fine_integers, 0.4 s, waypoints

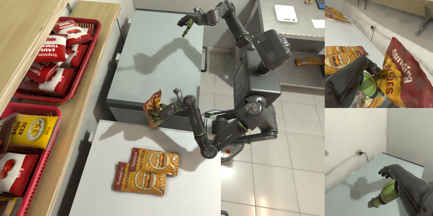R 483 -270 360, 60 24 -77, 37 -93 0, 88, tips 15 -5 125, 21 98 125, 4 98 125, -12 99 122, -28 99 105. L 588 234 195, 80 -29 -52, -34 -94 1, 36, tips 9 -10 124, 21 -60 127, 4 -63 127, -12 -78 122, -28 -103 103. Camera 456 716 1177, 7 -46 -89, -99 -14 -1
48337,-27039,35951,-27895,-5309,-10102,8793,1501,-473,12487,2097,9807,12538,403,9833,12527,-1244,9878,12169,-2824,9913,10512,58804,23356,19462,25616,-4438,14289,3581,865,-1028,12374,2129,-5956,12737,433,-6262,12665,-1222,-7795,12176,-2766,-10299,10299

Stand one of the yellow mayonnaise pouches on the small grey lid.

48336,-26893,36616,-27656,-5484,-10352,8852,1515,-500,12482,2152,9880,12563,400,9801,12529,-1248,9861,12171,-2817,10003,10502,57690,13675,20361,23710,-5857,14632,2976,1522,-1915,12410,2055,-4703,12431,433,-5612,12465,-1225,-7695,12176,-2775,-10238,10377
